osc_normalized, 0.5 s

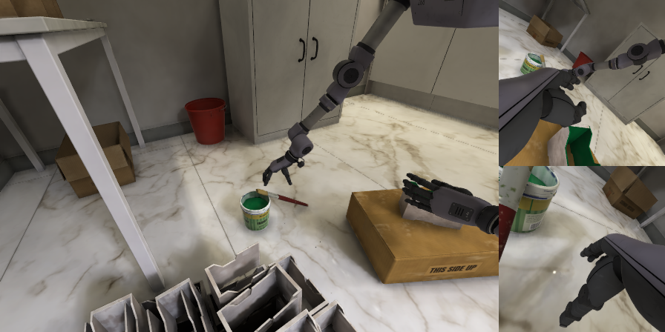R 467 -119 73, 0 0 -100, 100 0 0, 96, tips 15 -12 123, 26 105 124, 5 106 125, -16 106 122, -40 102 103. L 26 198 323, -25 -94 -23, -97 26 -2, 48, tips 19 -58 116, 28 -120 117, 5 -123 122, -18 -121 116, -42 -113 96. Base. Camera 481 746 741, 11 -83 -55, -99 -10 -6

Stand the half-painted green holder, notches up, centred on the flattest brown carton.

done
